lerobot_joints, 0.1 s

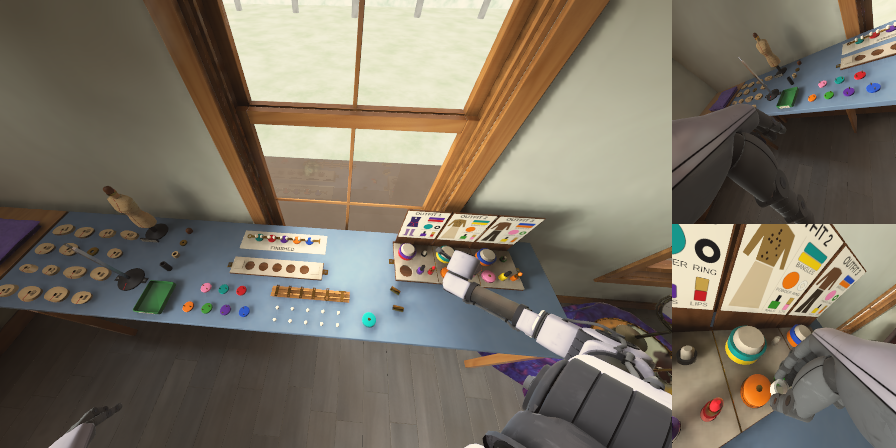R joints -30 48 93 7 -71 112, 243 -642 89, 0 0 -100, -6 -100 0, 17, tips 15 30 124, 22 62 125, 5 63 125, -12 41 57, -27 39 53. L joints -13 43 124 28 -68 24, 430 399 239, 0 0 -100, -100 0 0, 96, tips 15 12 123, 26 -105 124, 5 -106 125, -16 -106 122, -40 -102 103. Torso joints 584. Base. Camera 219 -44 908, 47 -35 -81, -59 -81 0
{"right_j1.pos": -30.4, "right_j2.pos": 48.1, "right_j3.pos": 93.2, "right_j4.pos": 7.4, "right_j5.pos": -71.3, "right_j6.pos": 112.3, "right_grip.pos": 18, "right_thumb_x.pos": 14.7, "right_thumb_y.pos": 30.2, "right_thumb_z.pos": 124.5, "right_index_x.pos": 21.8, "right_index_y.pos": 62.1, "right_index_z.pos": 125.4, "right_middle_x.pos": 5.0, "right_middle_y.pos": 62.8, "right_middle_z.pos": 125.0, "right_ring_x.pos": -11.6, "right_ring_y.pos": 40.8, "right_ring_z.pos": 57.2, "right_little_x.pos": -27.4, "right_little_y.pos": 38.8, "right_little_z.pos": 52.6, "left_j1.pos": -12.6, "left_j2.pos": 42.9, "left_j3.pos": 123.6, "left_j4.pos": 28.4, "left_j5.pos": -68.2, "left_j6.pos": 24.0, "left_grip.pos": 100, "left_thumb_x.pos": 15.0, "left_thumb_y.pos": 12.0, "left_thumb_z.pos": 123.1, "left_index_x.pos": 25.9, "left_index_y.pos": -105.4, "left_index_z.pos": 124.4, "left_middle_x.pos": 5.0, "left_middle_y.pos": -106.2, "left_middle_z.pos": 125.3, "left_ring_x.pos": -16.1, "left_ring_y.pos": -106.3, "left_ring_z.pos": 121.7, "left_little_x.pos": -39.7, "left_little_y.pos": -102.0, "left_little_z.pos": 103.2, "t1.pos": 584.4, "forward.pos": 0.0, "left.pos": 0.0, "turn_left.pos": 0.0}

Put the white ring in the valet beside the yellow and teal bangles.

{"right_j1.pos": -26.3, "right_j2.pos": 52.6, "right_j3.pos": 84.1, "right_j4.pos": 13.9, "right_j5.pos": -66.3, "right_j6.pos": 108.7, "right_grip.pos": 3, "right_thumb_x.pos": 16.7, "right_thumb_y.pos": 41.2, "right_thumb_z.pos": 121.5, "right_index_x.pos": 21.8, "right_index_y.pos": 56.5, "right_index_z.pos": 123.8, "right_middle_x.pos": 5.0, "right_middle_y.pos": 59.5, "right_middle_z.pos": 123.7, "right_ring_x.pos": -11.4, "right_ring_y.pos": 40.8, "right_ring_z.pos": 57.0, "right_little_x.pos": -27.4, "right_little_y.pos": 39.7, "right_little_z.pos": 50.8, "left_j1.pos": -12.6, "left_j2.pos": 42.8, "left_j3.pos": 123.6, "left_j4.pos": 28.3, "left_j5.pos": -68.3, "left_j6.pos": 23.9, "left_grip.pos": 100, "left_thumb_x.pos": 15.0, "left_thumb_y.pos": 11.9, "left_thumb_z.pos": 123.1, "left_index_x.pos": 25.9, "left_index_y.pos": -105.4, "left_index_z.pos": 124.4, "left_middle_x.pos": 5.0, "left_middle_y.pos": -106.2, "left_middle_z.pos": 125.3, "left_ring_x.pos": -16.1, "left_ring_y.pos": -106.3, "left_ring_z.pos": 121.7, "left_little_x.pos": -39.7, "left_little_y.pos": -102.0, "left_little_z.pos": 103.2, "t1.pos": 584.3, "forward.pos": 0.1, "left.pos": 0.0, "turn_left.pos": 0.0}
